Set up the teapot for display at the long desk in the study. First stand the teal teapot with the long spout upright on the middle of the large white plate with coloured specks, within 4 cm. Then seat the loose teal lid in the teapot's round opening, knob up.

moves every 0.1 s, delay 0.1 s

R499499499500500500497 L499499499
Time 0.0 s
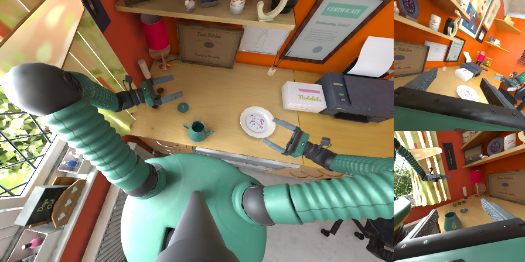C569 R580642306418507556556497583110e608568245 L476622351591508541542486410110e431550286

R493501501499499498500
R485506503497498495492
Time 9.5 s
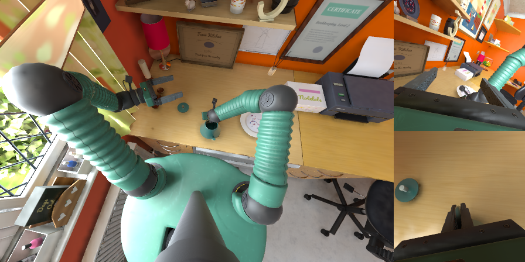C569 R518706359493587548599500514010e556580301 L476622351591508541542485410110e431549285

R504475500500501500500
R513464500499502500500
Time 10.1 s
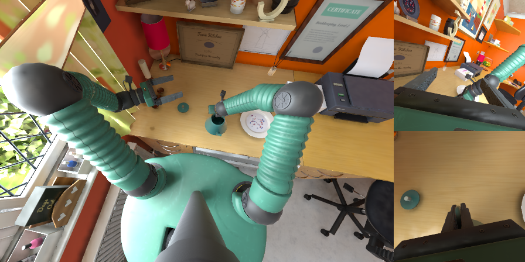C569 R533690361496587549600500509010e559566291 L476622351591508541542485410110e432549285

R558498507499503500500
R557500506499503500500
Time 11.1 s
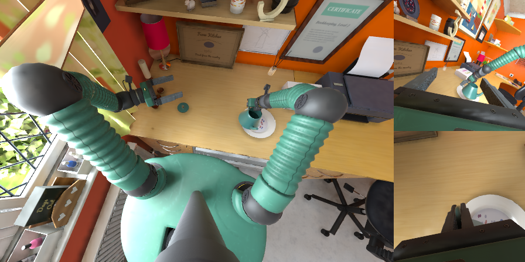C569 R591691371501587549600500498010e573571290 L476622351591509541542485410110e431549285

R547510505499503500500e510524512
R534514502499503500500e509523511
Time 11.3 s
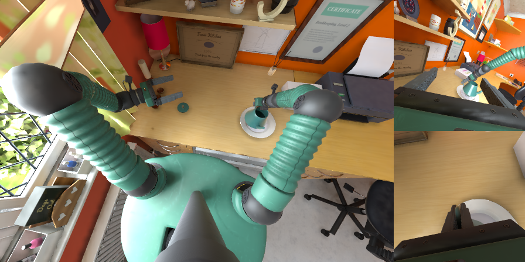C569 R604694373502587549600500495010e576576292 L476622351591509541542485410110e431549285

R520514500e506518508
R507507499499502499500e501510506
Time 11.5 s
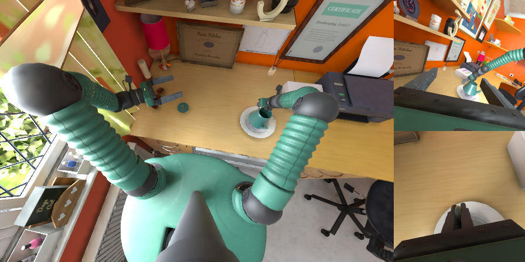C569 R607698374503587549600500494010e578580293 L476622351591509541542485410110e431549285

Re497504504
R498497497e494501504
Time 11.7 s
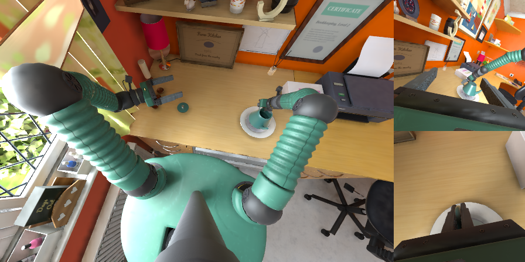C569 R607698374504587549600500493010e579581294 L476622351591509541542485410110e431549285

Re494502504
Re495502504
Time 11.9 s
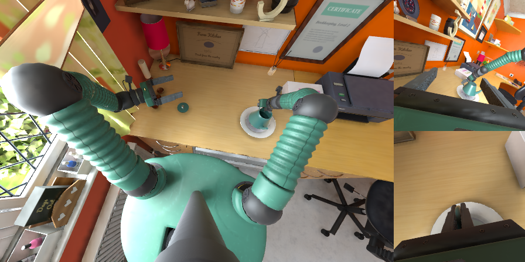C569 R607698374504587549600500493010e579580294 L476622351591509541542485410110e431549285

Re495502504
Re495502504
R499497497498499500500e495502504
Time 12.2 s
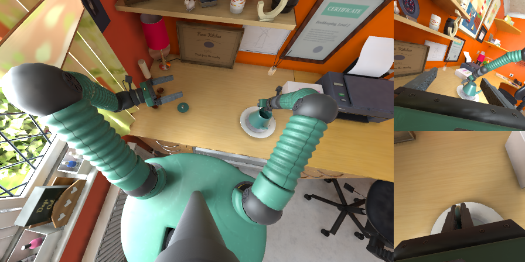C569 R607698374504587549600500493010e579581294 L476622351591509541542485410110e431549285

Re495502504
Re495502504
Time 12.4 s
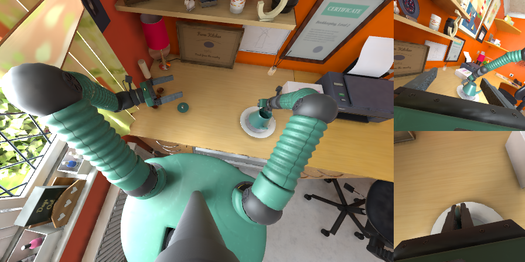C569 R607698374503588548600499494010e579581294 L476622351591509541542485410110e431549285

R500503497e497505505
R502510498e501511506
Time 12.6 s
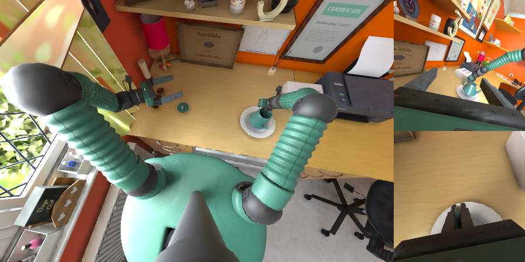C569 R607698374503588548600499494010e579581294 L476622351591509541542485410110e431549285

R502515499e503515506
R501514498e502514506
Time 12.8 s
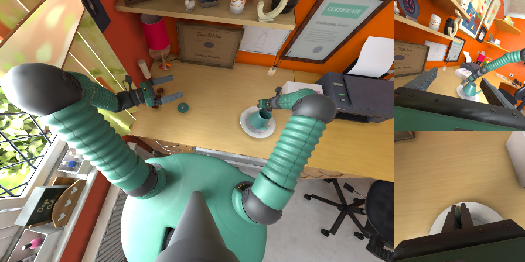C569 R608702374503588548600499494010e581584295 L476622351591509541542485410110e431549285

R500508497e499509505
R500502497e496505505
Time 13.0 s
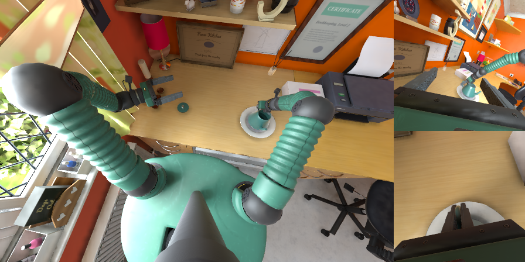C569 R608705374503588548600499494010e582586295 L476622351591509541542485410110e431549285

Re494502504
Re495502504
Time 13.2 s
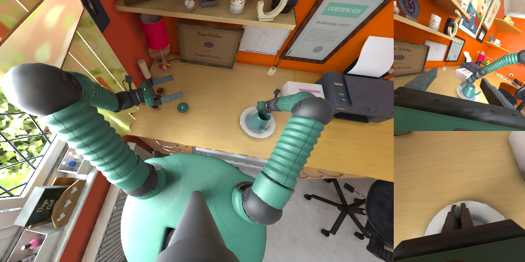C569 R608705374503588548600500494010e582586295 L476622351591509541542485410110e431549285

Re495501503
Re495501503
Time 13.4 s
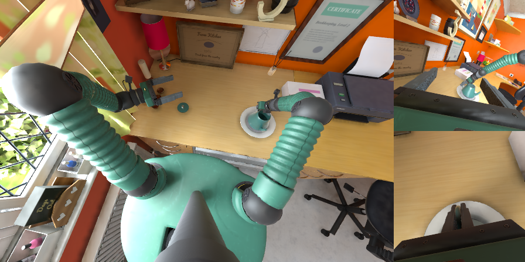C569 R608705374503588548600500494010e582586295 L476622351591509541542485410110e431549285

Re496501503
R500498499500500500535 L499503500499499501497
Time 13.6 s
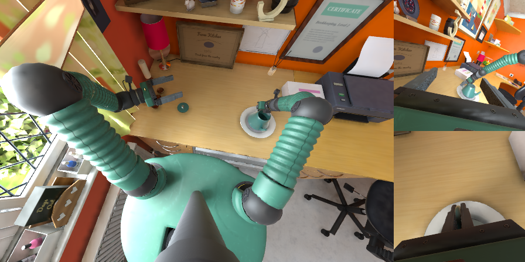C569 R608705374503588548600500494010e582586295 L476622351591509541542485410110e431549285

L499511503497497503500
R500492500 L499521508495494506494
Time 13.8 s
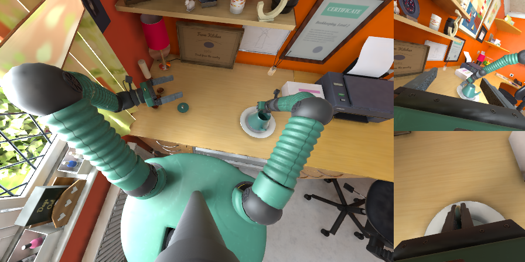C569 R608705374503587548600500494018e583587295 L476624351590510542543485411107e431550286

R499482503500500500500 L498530512493492509500
R505470502 L498537514492490510494
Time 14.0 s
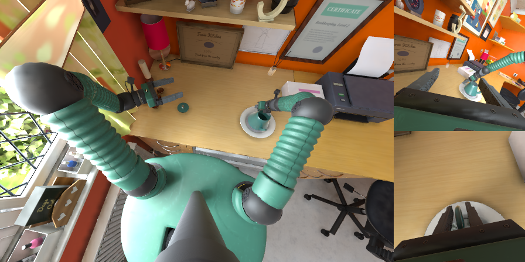C569 R608702375503587548600500494045e581585295 L476631354587518547549483415100e431550287

R516460498 L497540514491489511500
R529460491 L497540513490488512494
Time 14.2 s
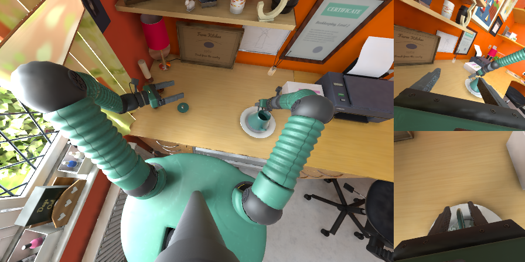C569 R610697375503587548600500494045e579580294 L475637357583525550555482419094e432551289

R540469481 L497540513490488512500
R547478474 L498540514491489512493
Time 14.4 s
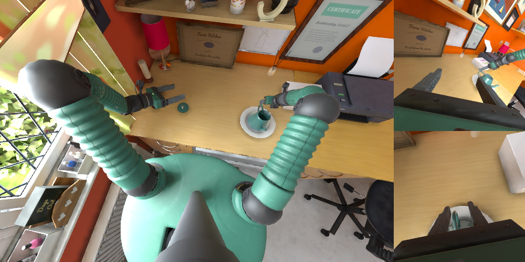C569 R620687372503587548600500494045e581577291 L475648361574538556565481426088e434552290

R549480473 L498540514491489512500
R549481473 L497540514490488512494
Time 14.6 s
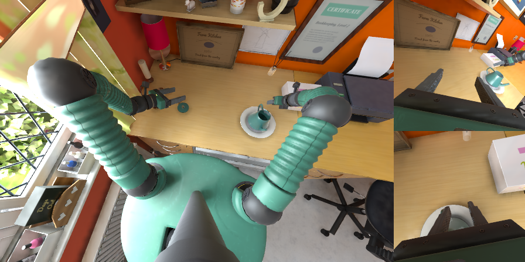C569 R627684368503587548600500494045e585576288 L474655363568545558570482431081e436553294

R548480473 L496540513490488512500
R548480472 L496540513490488512494
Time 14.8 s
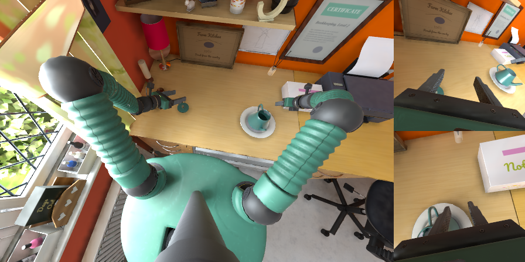C569 R637681362503588548600500494045e589576284 L473664366559554559577483439075e438555297

R548480473 L496540513490488512500
R547481473 L496539513491488512493
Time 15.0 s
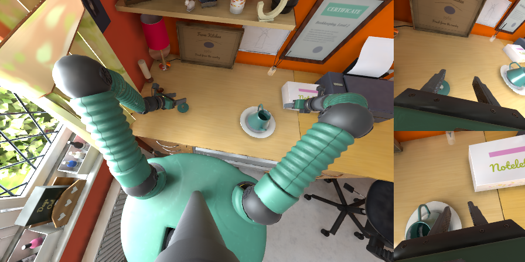C569 R650675355503588548600500494045e594577281 L473675370547565559584486448069e441558301

R546481474 L495539513491488513500
R539482477 L495538512491489512495
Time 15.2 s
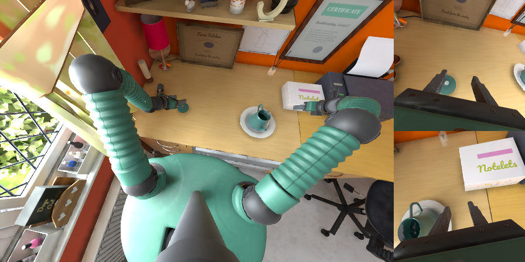C569 R658673351503588548600500494045e598579278 L472682372539571559588489454062e446561305

R529487483 L496536511491489511500
R517491490 L496531510492490510497
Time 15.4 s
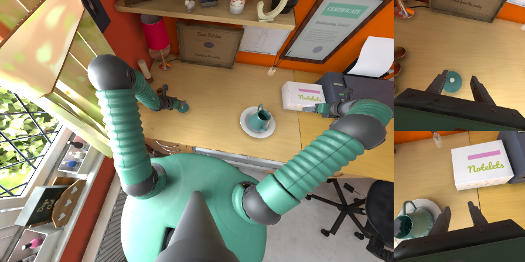C569 R666670347503588548600500494045e601581276 L471690375529578556592493462057e452565309

L496522508495493508500e532516509
L497512505497496505500e524510505
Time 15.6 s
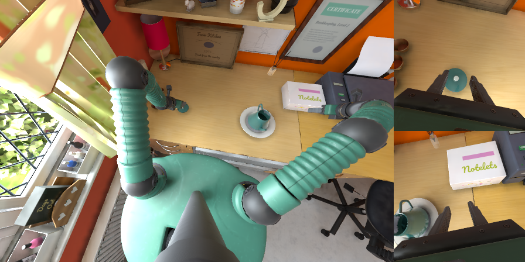C569 R668669345503588548600500494045e602582276 L470697377520582553595498468054e458569311

R498497499 L498503501499498502500e513505502
L499499500
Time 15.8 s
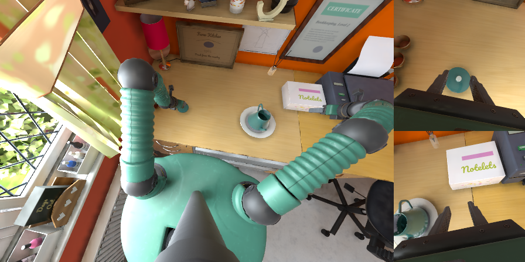C569 R668668345503588548600500494045e602582276 L470699378516584552595500470054e460569311

hold
hold
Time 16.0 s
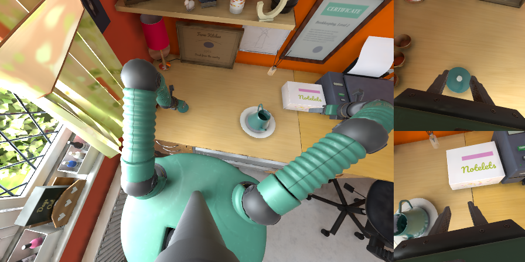C569 R669668345503588548600500494045e602582276 L470699378516584552596500470054e461569312

hold
hold
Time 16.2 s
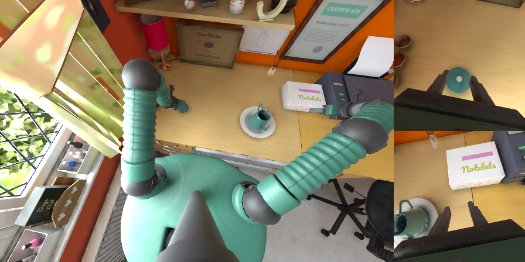C569 R669668345503588548600500494045e602582276 L470699378516584552596500470054e461569311

R497498499 L498497499
R497497500
R497497500
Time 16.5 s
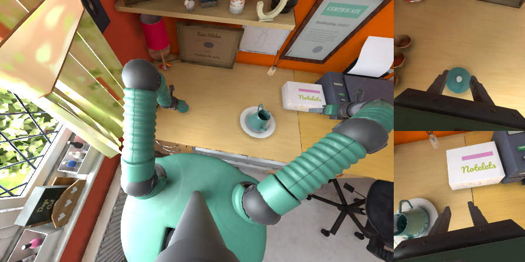C569 R668668345503588548600500494045e602581276 L470698378516584552596500470054e461569311

L499499499
hold
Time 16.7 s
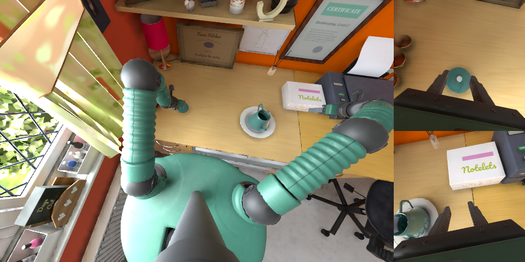C569 R668668345503588548600500494045e602581276 L470698378516584552596500470054e461569311

L499499499500500500497
R499498499 L500505500
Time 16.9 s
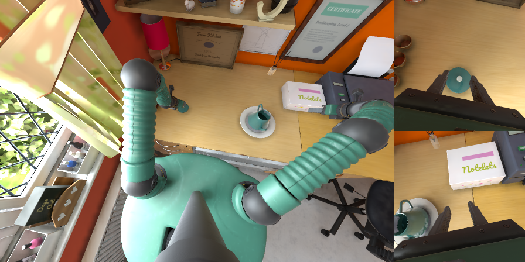C569 R668668345503588548600500494045e602581276 L470698378516584552596500470054e461569311

L501513501500500500495
L502521501
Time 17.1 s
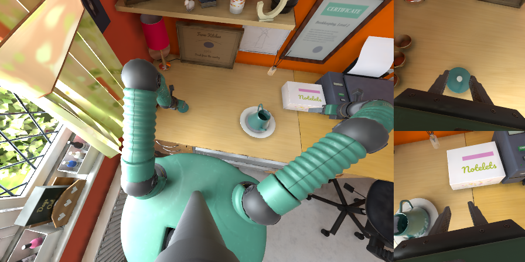C569 R668668345503588548600500494045e602581276 L470700378516584552595500470046e462572313

L502526502
L502524501
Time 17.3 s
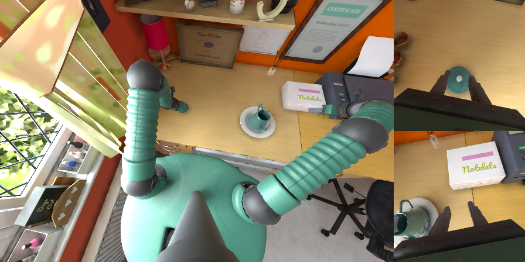C569 R668668345503588548600500494045e602581276 L471705378516584552596500470046e464576316

L501517500
L500508499
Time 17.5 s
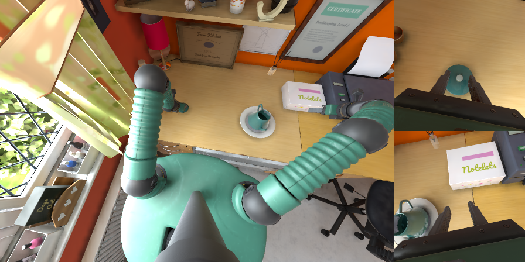C569 R668668345503588548600500494045e602581276 L471711378516584552596500470046e465580317

L499502499
hold
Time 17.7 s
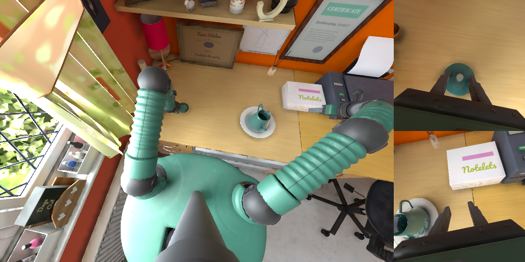C569 R668668345503588548600500494045e602581276 L471712379516584552595500470046e466581318

hold
L499498499500500500460
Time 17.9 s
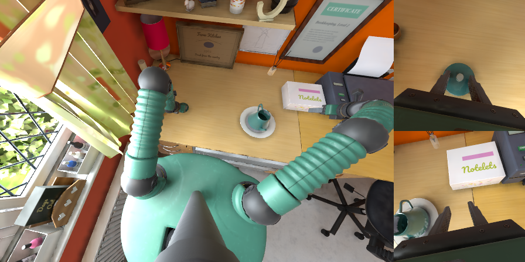C569 R668668345503588548600500494045e602581276 L471712379516584552595500470046e466581318

L499498499500500500460
L499499499500500500462
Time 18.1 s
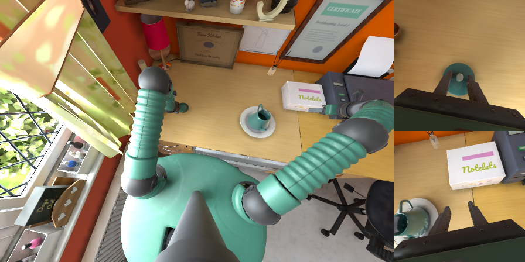C569 R668668345503588548600500494045e602581276 L471712378516584552595500470017e466581318

hold
L499499500
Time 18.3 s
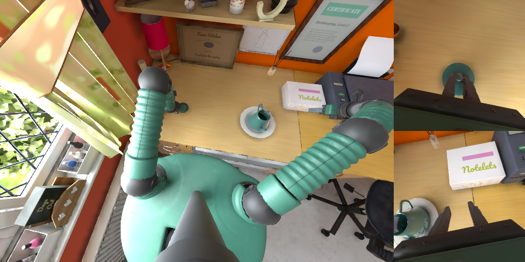C569 R668668345503588548600500494045e602581276 L471712379516584552596500470016e466581318

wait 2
L501490499500502500500
L504479498500505500500
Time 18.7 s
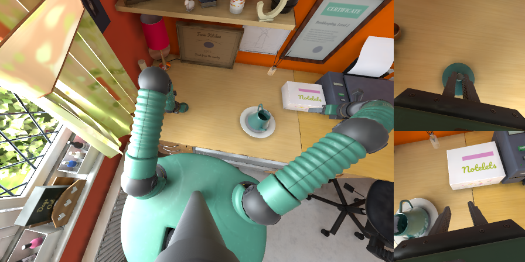C569 R668668345503588548600500494045e602581276 L471712379516584552595500470016e465580317

L519471495500510499500
L536470491500513499500
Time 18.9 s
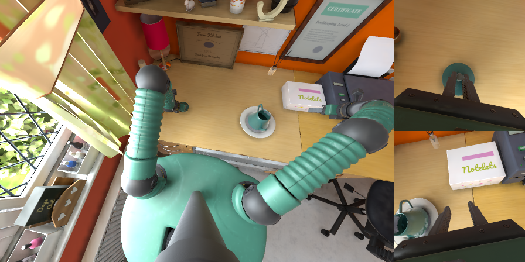C569 R668668345503588548600500494045e602581276 L475705378520584551593500463016e463575315

L547472489500514500500
L552475488500514500500
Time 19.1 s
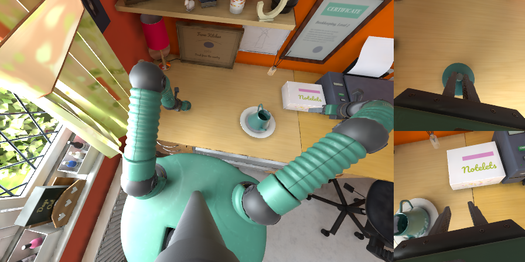C569 R668668345503588548600500494045e602581276 L485699376525584549589500454016e465570311

L554477488500514500500
L554477488500513499500
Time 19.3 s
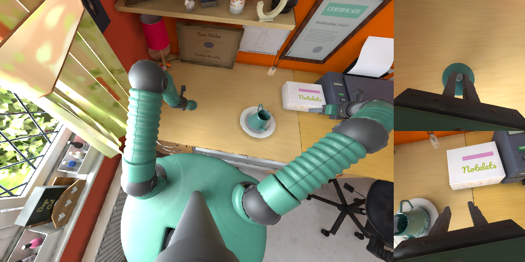C569 R668668345503588548600500494045e602581276 L493696374528584547585500447016e467567308

L553477488500513499500
L552477488500514499500
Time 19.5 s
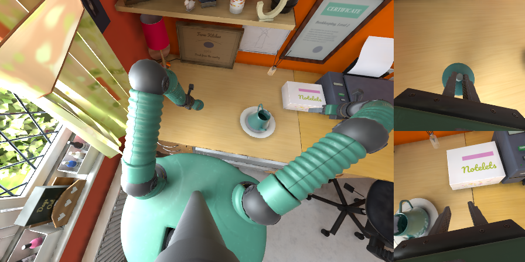C569 R668668345503588548600500494045e601581276 L505691371533584544580500440016e468565306

L553477487500514499500
L553478487500514499500
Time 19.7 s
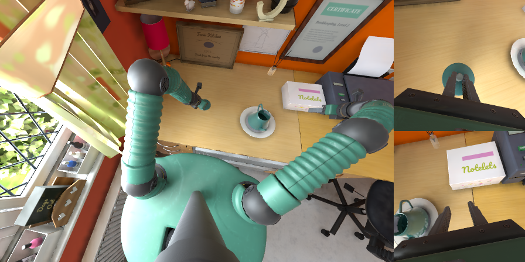C569 R668668345503588548600500494045e601581276 L516687369537584540573500432016e467564305

L553480487500514500500
L554481487500514499500
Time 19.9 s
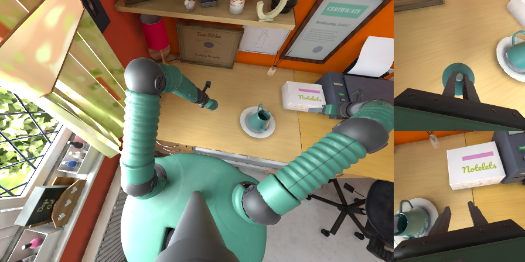C569 R668668345503588548600500494045e601581276 L528683367541584536566500425016e465565307

L554484487500514499500
L555487487500514499500e503522516
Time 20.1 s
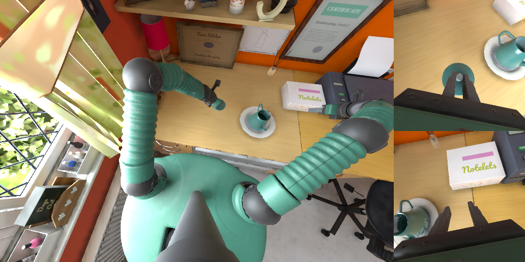C569 R668668345503588548600500494045e601581276 L542678363545584530556500417016e463568310

L556491486500514499500
L557493485500514499500
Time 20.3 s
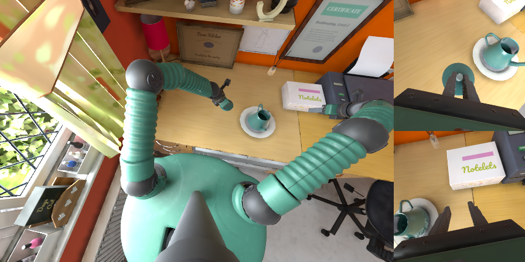C569 R668668345503588548600500494045e601581276 L554677361548584525547500412016e465573313

L556495485500514499500
L555497486500513499500
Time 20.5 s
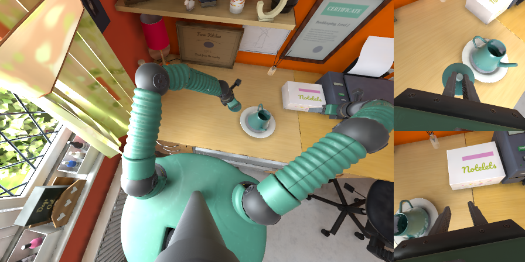C569 R668668345503588548600500494045e601581276 L563676358550584521540500408016e469580316

L555499486500513499500
L553499486501513499500
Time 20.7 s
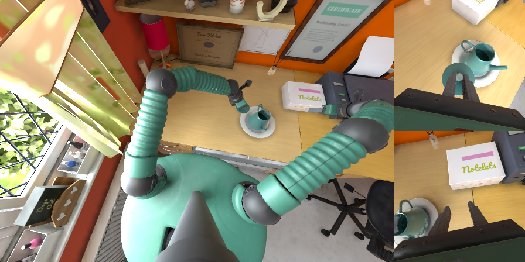C569 R668668345503588548600500494045e601581276 L575676356551584516531499405016e475588318

L543499488501510499500
L530499492501507499500
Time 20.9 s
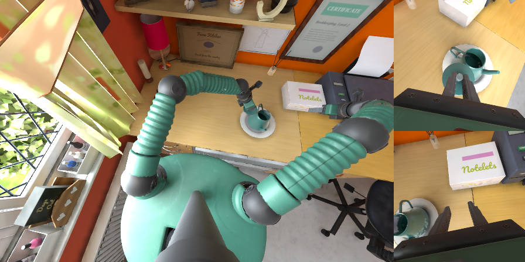C569 R668668345503588548600500494045e601581276 L588676353553584511520500402016e482594318

L515498495
L504498497
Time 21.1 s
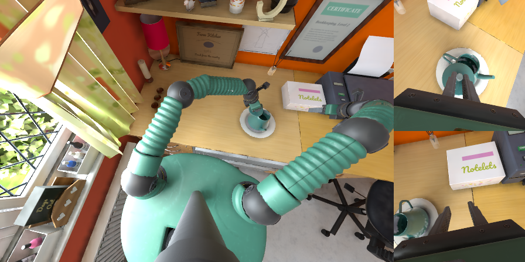C569 R667668345503588548600500494045e601581276 L592676352553584509517500401016e485597317

L499497499500500499500
hold
